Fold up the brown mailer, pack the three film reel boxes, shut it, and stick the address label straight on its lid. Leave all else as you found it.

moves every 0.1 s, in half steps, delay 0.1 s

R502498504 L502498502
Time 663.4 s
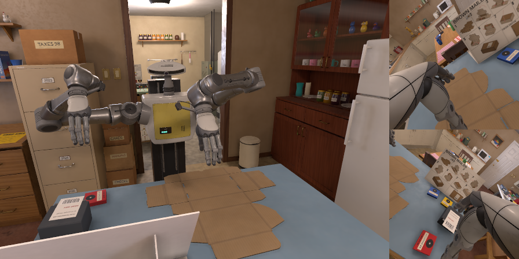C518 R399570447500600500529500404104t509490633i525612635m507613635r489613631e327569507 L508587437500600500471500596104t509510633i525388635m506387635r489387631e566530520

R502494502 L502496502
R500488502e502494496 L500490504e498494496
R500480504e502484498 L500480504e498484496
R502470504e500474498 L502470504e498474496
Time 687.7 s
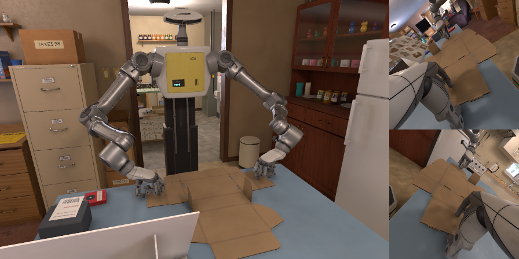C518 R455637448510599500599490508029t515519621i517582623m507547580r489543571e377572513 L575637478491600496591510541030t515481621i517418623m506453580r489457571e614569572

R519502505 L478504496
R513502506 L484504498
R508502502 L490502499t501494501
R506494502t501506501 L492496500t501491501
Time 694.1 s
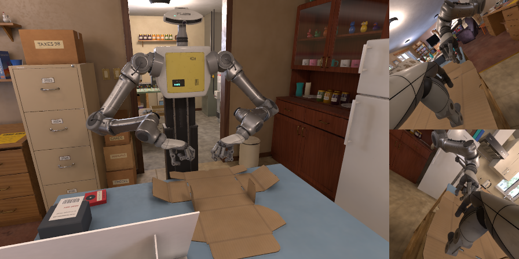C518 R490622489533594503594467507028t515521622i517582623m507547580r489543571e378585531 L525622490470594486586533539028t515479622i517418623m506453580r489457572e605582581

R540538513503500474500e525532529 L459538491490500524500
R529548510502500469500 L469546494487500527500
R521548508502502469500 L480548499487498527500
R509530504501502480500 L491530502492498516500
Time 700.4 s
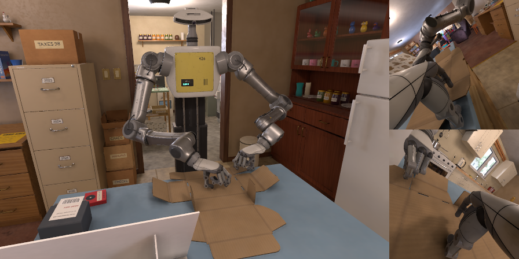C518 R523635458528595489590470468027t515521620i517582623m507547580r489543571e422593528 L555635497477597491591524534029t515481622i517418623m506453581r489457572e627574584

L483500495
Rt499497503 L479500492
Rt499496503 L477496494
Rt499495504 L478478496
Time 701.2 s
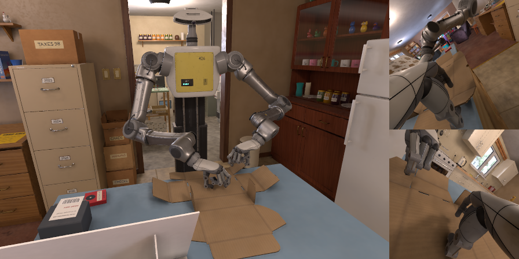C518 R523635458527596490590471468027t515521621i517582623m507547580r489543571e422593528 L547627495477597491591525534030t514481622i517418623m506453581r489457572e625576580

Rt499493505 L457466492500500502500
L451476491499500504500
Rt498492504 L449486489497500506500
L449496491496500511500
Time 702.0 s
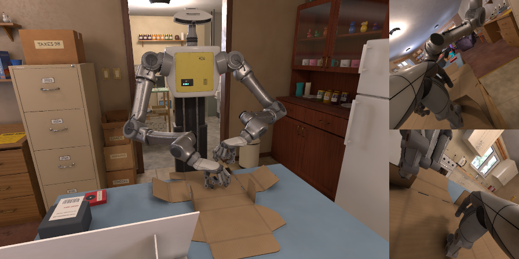C518 R523634458527596489590471468028t515521623i517582623m507547580r489543571e422593528 L527625492461591486585542532028t515480622i517418623m506453581r489457572e615584578

L482548497491500525500
L492532499493500517500
Rt498491503
Rt498491503 L498504500
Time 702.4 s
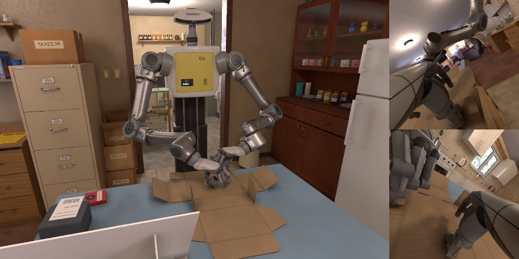C518 R523634458527596489590471468028t515520622i517582623m507547580r489544571e422593528 L525631491450585481580553529027t515478622i517418623m506453581r489457572e613587580

L498500500502500498500t500502501
L506478501506500487500t500503501
R498518502t498490503 L518450501511500474500
R498482502 L534428494510500467500t500502500
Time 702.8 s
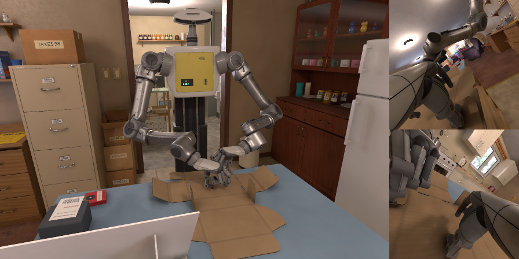C518 R523634458527596490590471468028t515520622i517582623m507547580r489544571e422593528 L526628492456588484583547531028t515480622i517418623m506453581r489457572e616584577

R493444503 L543424485510500469500
R476418510499494496500t499495500 L541430465511494475500e519464451
R454420520500490500500t501506497 L531444443507486483500t500499500
R430446528502484502500t502508497 L506468420504480491500
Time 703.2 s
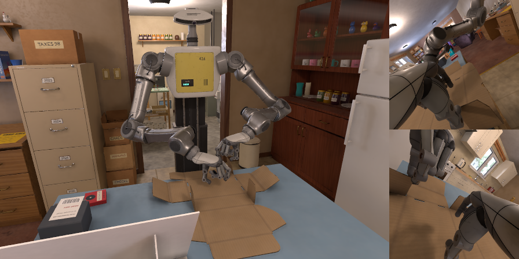C518 R519621460528596490591471471036t513513624i517582623m507547580r489544571e415590526 L536613484476597490589526538029t514481622i517418623m506453581r489457572e621577568

R411470531501480504500e412460492 L488490406501476496500
R401484529503478505500e409456498 L477502400500472500500
R401486531503476505500 L476504406498474500500
R405486534503476507500 L484502442498482500500
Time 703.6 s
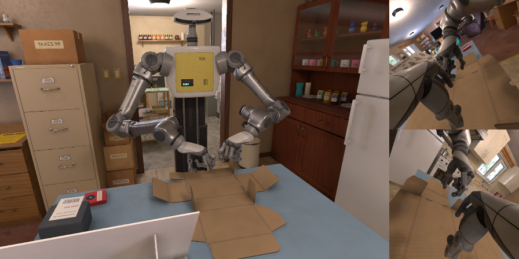C518 R502617465526596494595473482030t514519622i517582623m507547580r489543571e396581526 L534612466479597488582524552029t515480622i517418623m506453581r489457572e610579556

R404490536503478507500 L495502481
R411506543503482505500
R418524550504484503500
R427542554502488500500
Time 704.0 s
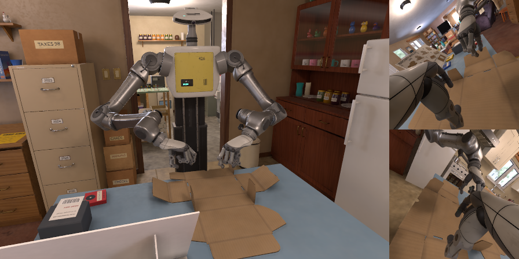C518 R483617473523597498597477496030t514519622i517582623m507547580r489544571e379572531 L532613461480597487579524556029t515480622i517418623m506453581r489457572e609580555

R438550552502492498500
R463536536
L500498502
hold
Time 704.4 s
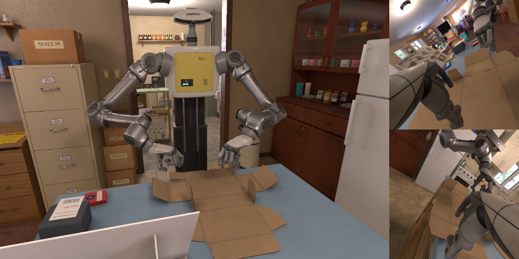C518 R472625482524597500597476500030t514519622i517582623m507547580r489544571e373571539 L532613461480597486579524556029t515480622i517418623m506453581r489457572e608580555

hold
hold
hold
hold
R500498502
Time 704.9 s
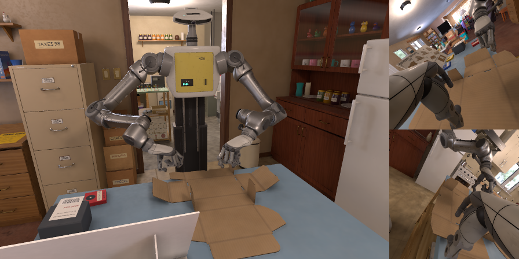C518 R472625482524597500597476500030t514519622i517582623m507547580r489544571e374571539 L532613461480597486579524556029t515480622i517418623m506453581r489457572e608580555

R500498502 L501500504
hold
hold
hold
R504520503 L472516495498496502500
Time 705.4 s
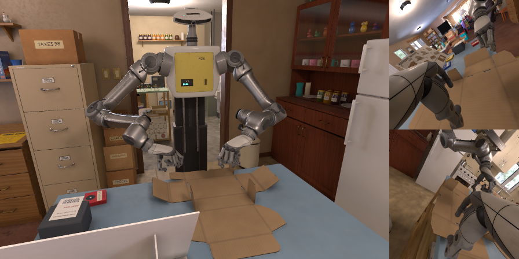C518 R472625482524597500597476500030t514519622i517582623m507547580r489543571e373571539 L532613461480597486579525556029t515480622i517418623m506453581r489457572e608580555

R506540503 L445536488495490505500
R506550503 L433550486493488507500
R506544503 L441556487495490507500
R506528503 L461566493495494505500
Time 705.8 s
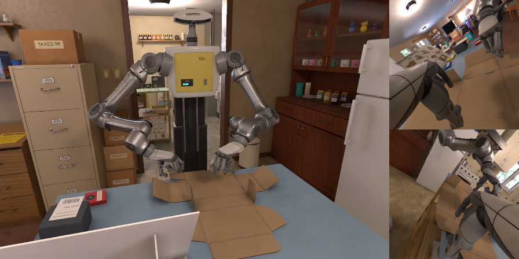C518 R473634482524597501597476500030t514519622i517582623m507547580r489544571e377575540 L520622458477596482574529561029t515480622i517418623m506453581r489457572e596588556

L480572498496496501500
L493558503
L499536504
L502526502
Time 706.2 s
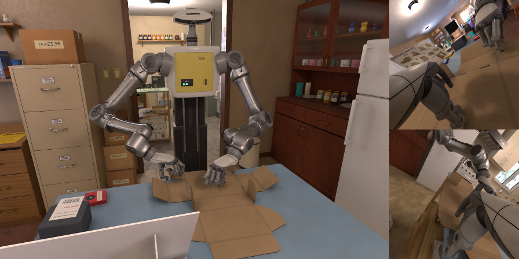C518 R474635482524597500597476500030t514519622i517582623m507547580r489544571e377576540 L518634457477595480573531561029t515480622i517418623m506453581r489457572e591592558

R502498502 L500524502
R510500502 L500524502t500501501
R520500502
R524500502 Lt499503503
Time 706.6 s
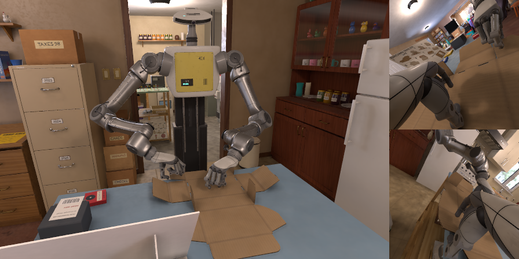C518 R475635483524597500597476500030t514519622i517582623m507547580r489543571e379576539 L518635457478595480573530562027t515478619i517418623m506453581r489457572e591592557

R524496504
R520478504 L498520502499500504500t499504504
R518458503500500498500
R522452504 Lt499505505
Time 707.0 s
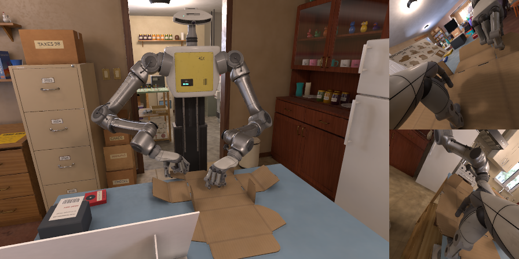C518 R480630483524597500597476500030t514519622i517582623m507547580r489544571e380577538 L518635457478596481573529562027t515479620i517418623m506453581r489457572e591592557

R530456505t500501500e510504492
R537460507500500498500 Lt499506505
R543466508 Lt499506505
R547476509499500496500
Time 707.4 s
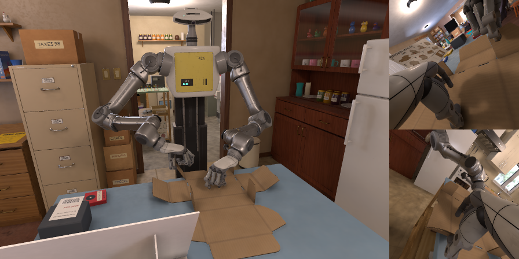C518 R487623485525597500597475500030t514519623i517582623m507547580r489543571e383578536 L518635457478596481573529562027t515479621i517418623m506453581r489457572e591591557

R551486509499500494500 Lt499507505
R551498509500500488500t500502499
R549508509501500482500
R541522507500500478500
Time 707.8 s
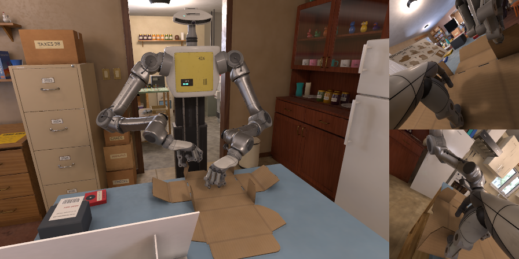C518 R498622487533594500594467500030t515519622i517582623m507547580r489544571e388583536 L518634457478596481573529562027t515479623i517418623m506453581r489457572e591591557

R533534506500500476500t500502500 Lt499508503
R525544507501500474500
R517548505499500473500
R510532502499500482500
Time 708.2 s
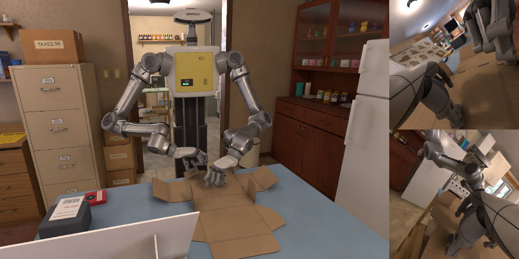C518 R504630488550587500587450501028t515521622i517582623m507547580r489544571e392587541 L518634457478596481573529562028t515479623i517418623m506453581r489457572e591591557

Rt500499500 Lt498509503
hold
R500498500500500502500t500498501
R490474498501500516500t500497501
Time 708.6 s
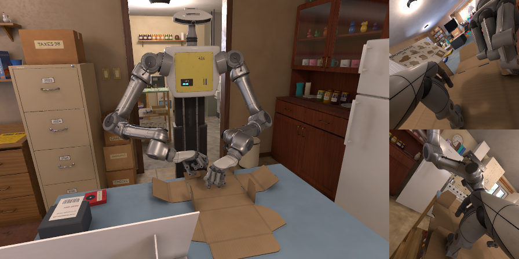C518 R504630488551586500586449501028t515521622i517582623m507547580r489544571e393588541 L518634457478596481573529562028t515480622i517418623m506453581r489457572e591591557

R479446494501500531500
R458428484500500535500
R441426477501500531500e462450461
R427436466500498522500 Lt498509502
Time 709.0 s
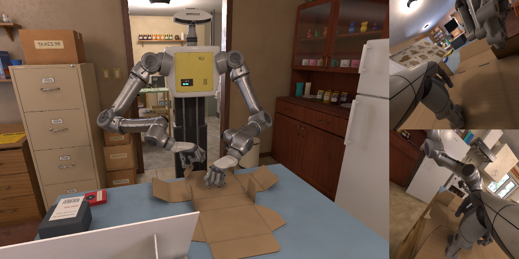C518 R496618485533595500595467501030t515519622i517582623m507547580r489544571e386579534 L518634457478596481573529562028t515480622i517418623m506453581r489457572e591591557

R419452455499498514500
R415474444501496504500 Lt498510502
R412492435500494498500
R413504431501492494500
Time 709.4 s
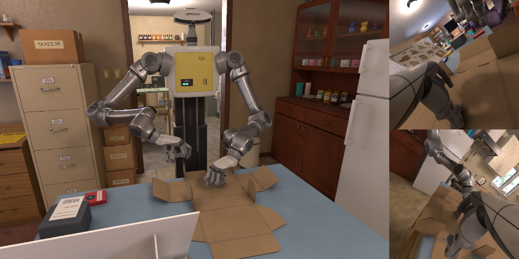C518 R477612474528596501596472503030t515519622i517582623m507547580r489544571e376567529 L518634457478596481573529562029t515481622i517418623m506453581r489457572e591592557

R415508430501492492500 Lt498509503
R415508430501492492500
R420508435501494492500
R451506459501496496500 Lt498509504
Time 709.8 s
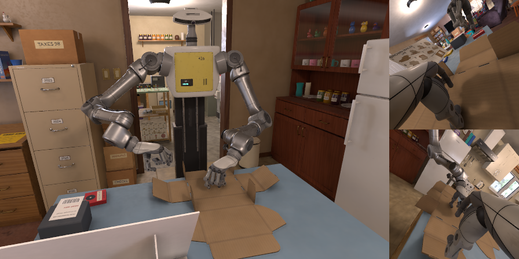C518 R458614459535594503593465508030t514519622i517582623m507547580r489543571e375563526 L518634457478596481573529562029t515481622i517418623m506453581r489457572e591592557

R484502485
Rt500501500
hold
hold
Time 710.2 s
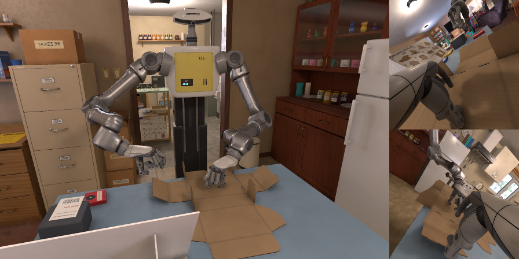C518 R457614458534594503593466509029t515520622i517582623m507547580r489544571e375563525 L518634457478596481573529562029t515480622i517418623m506453581r489457572e591592557

hold
R502502498
hold
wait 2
R498524487500500498500
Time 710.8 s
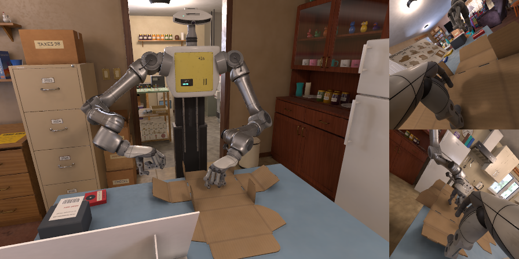C518 R457614458534594503594466509029t515520622i517582623m507547580r489544571e376563525 L518634457478596481573529562029t515480622i517418623m506453581r489457572e591591557

R492550476501500496500
R490562474501500494500
R492560476501500494500
R501562486499500494500
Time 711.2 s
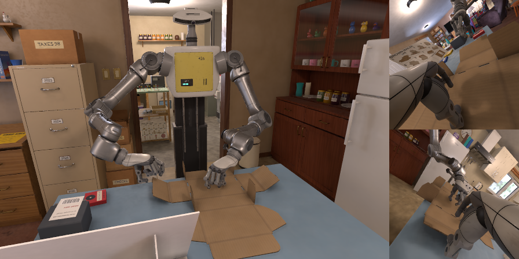C518 R455624453538593504592462509029t515520622i517582623m507547580r489544571e383569523 L518634457478596481573529562029t515480622i517418623m506453581r489457572e591592557

R511560496499500492500
R522538504
R530512505
R533500506
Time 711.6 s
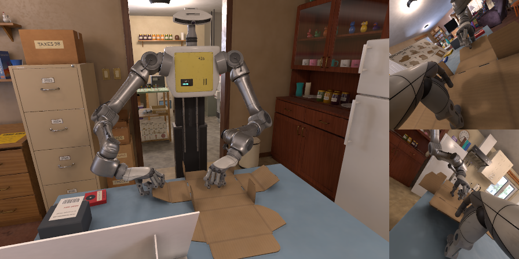C518 R458634453542591504590458509029t515520622i517582623m507547580r489544571e388573522 L518634457478596481573529562029t515480622i517418623m506453581r489457572e591592557

R535496506t500499500
R530470505 Lt498510503
R526442505
R528430505
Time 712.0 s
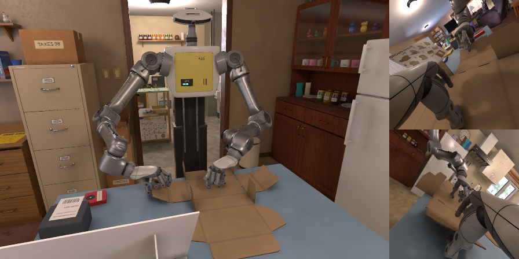C518 R465628454541591504591458509030t515519622i517582623m507547580r489544571e387573523 L518634457478596481573529562029t515480622i517418623m506453581r489457572e591592557

R533432506500500500500
R541436507499500504500t500501500e489476484
R551442509499500508500
R559450511501500508500
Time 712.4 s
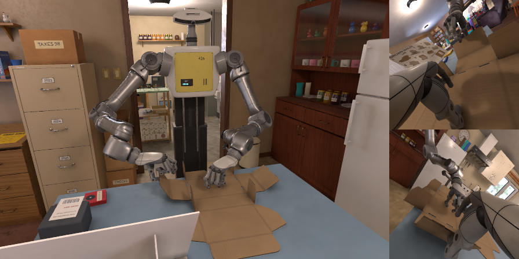C518 R472616455539592503591461509030t514518622i517582623m507547580r489544571e385568520 L518634457478596481573529562029t515481622i517418623m506453581r489457572e591591557

R563454511501500508500
R567462512499500508500t500502500
R571470513499500506500
R575480513499500504500
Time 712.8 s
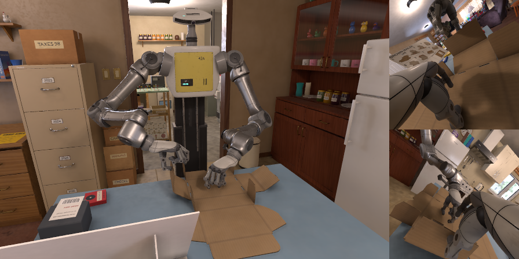C518 R485607458533594503594467509030t514518622i517582623m507547580r489544571e389566515 L518634457478596481573529562029t515481622i517418623m506453581r489457572e591591557

R565488512499500506500t501503500
R508502501499500506500
R443514492499500506500
R405514497499500506500
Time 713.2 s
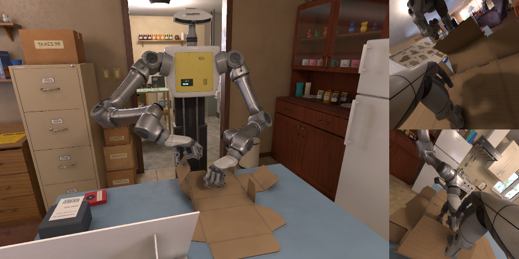C518 R491606459529596503595471509028t515520622i517582623m507547580r489544571e389565513 L518634457478596481573529562029t515480622i517418623m506453581r489457572e591592557

R402506513499500506500
R414492535501500506500
R427480554t500500499
R450480572502498498500t500499500
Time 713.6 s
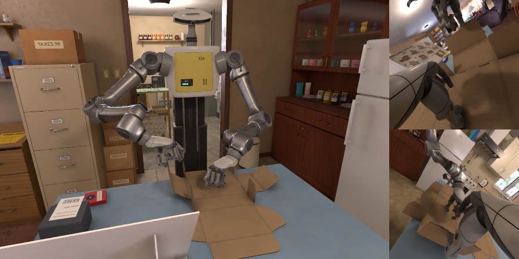C518 R470605465525597502596475509028t515521622i517582623m507547580r489544571e375560523 L518634457478596481573529562029t515481622i517418623m506453581r489457572e591591557

R475488585501494494500
R511500587502492490500e471502546
R540512584504490487500t500499500
R557520579505490485500
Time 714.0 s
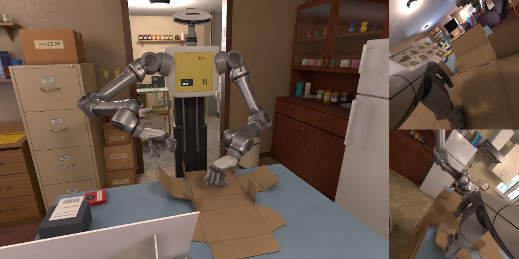C518 R469604481530595503595470513029t515520622i517582623m507547580r489544571e368560533 L518634457478596481573529562029t515481622i517418623m506453581r489457572e591591557

R561528576503492482500
R563536568503496482500
R565546558503498482500
R570550553503498482500
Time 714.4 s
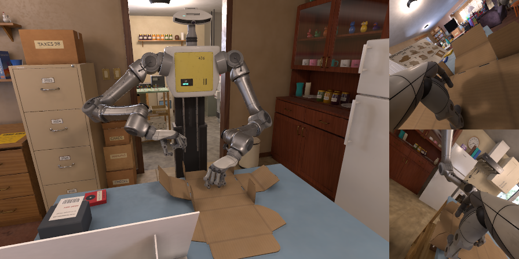C518 R483612497543590507589457516029t515519622i517582623m507547580r489544571e373571540 L518634457478596481573529562029t515481622i517418623m506453581r489457572e591591557

R566550549503500484500
R541530530502500490500
R515512509
hold
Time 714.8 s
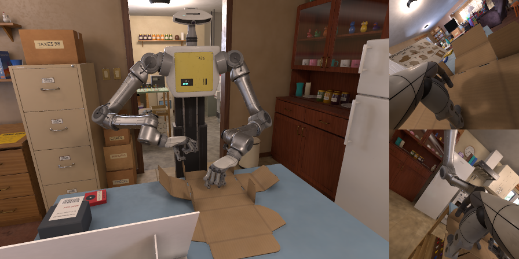C518 R493619504549586509585450516029t515519622i517582623m507547580r489544571e379579545 L518634457478596481573529562029t515480622i517418623m506453581r489457572e591591557

R500500500
hold
hold
R501516496
R501534492
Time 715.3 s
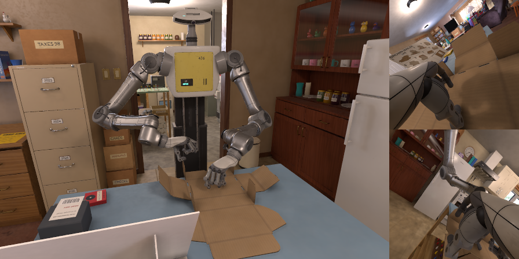C518 R493619504549586509585450516029t515519622i517582623m507547580r489544571e379579545 L518634457478596481573529562029t515480622i517418623m506453581r489457572e591591557

R504542491
R504536489
R506508481
R505478470
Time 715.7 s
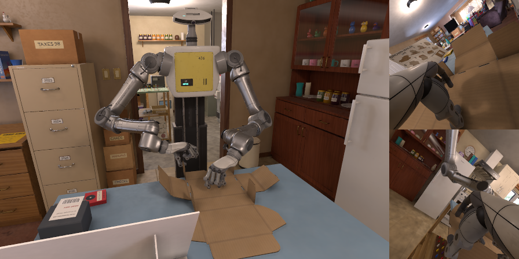C518 R493627502550586509585450516029t515519622i517582623m507547580r489544571e382581544 L518634457478596481573529562029t515480622i517418623m506453581r489457572e591591557

R506462467
R508460467
R509460461
R510464457
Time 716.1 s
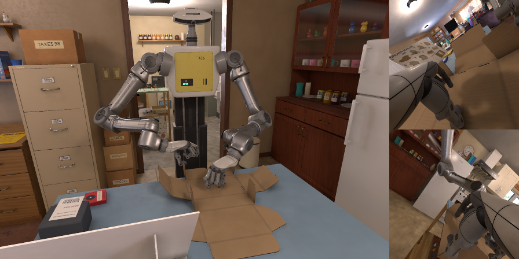C518 R494619496549587509585450516029t515520622i517582623m507547580r489544571e383579538 L518634457478596481573529562029t515480622i517418623m506453581r489457572e591591557

R509472451
R509478449
R512484447
R512490447
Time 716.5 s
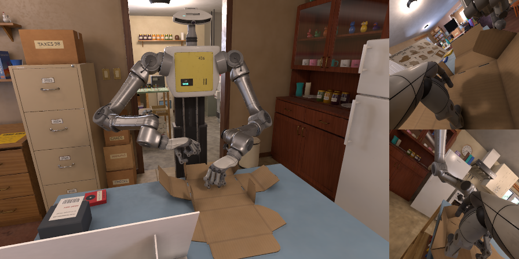C518 R496613485549587509585450515028t515521622i517582623m507547580r489544571e386577530 L518634457478596481573529562029t515480622i517418623m506453581r489457572e591591557

R512498445t500498500
R510502455500500502500
R504494499497500516500t500497501
R500486545495504528500
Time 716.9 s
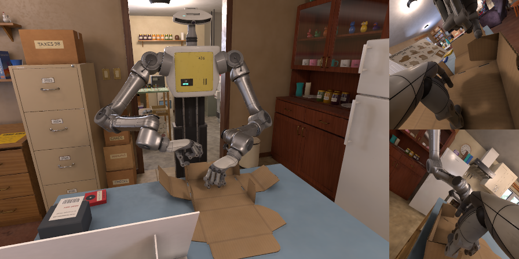C518 R498613477547588509586452515028t515521622i517582623m507547580r489544571e389575524 L518634457478596481573529562029t515481622i517418623m506453581r489457572e591591557

R502488559497516528500
R507494552498526522500t500498500
R513500539499532514500t500501500
R515504529501536508500
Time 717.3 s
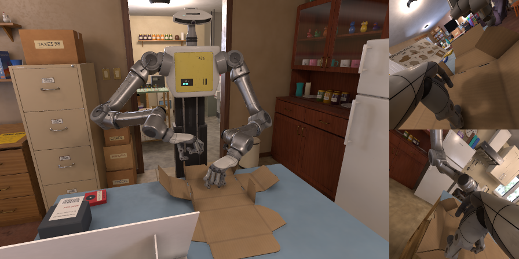C518 R497611487531595502595469504031t514518622i517582623m507547580r489544571e385576530 L518634457478596481573529562029t515481622i517418623m506453581r489457572e591591557

R516508523501538506500
R515510521501538504500
R515510519501538504500
R515510517499540506500
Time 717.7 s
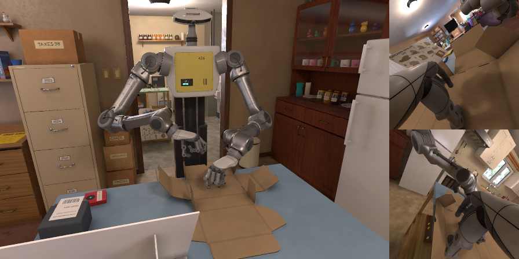C518 R500613492526596495593474474029t515519623i517582623m507547580r489544571e391588544 L518634457478596481573529562029t515480622i517418623m506453581r489457572e591591557

R515510517499540506500
R515514517501538504500
R515516517501538504500
R516518515499538504500
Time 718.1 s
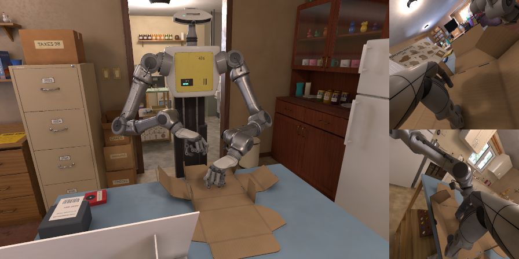C518 R503615496521597489583476449029t515519623i517582623m507547580r489544571e404599560 L518634457478596481573529562029t515480622i517418623m506453581r489457572e591591557

R514520515499538504500
R514526513499538504500
R514532511499538504500
R515536509497538504500e568516573
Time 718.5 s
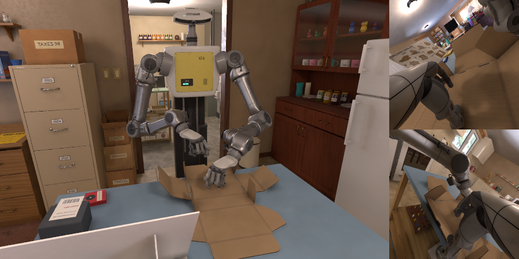C518 R506619498516597484566477428029t515519623i517582623m507547580r489544571e419605577 L518634457478596481573529562029t515480622i517418623m506453581r489457572e591591557

R513542504496538501500e545508553
R512548502496540499500e528502536 Lt498511503
R512552502496538499500e522500524
R512550502496534499500e520502516
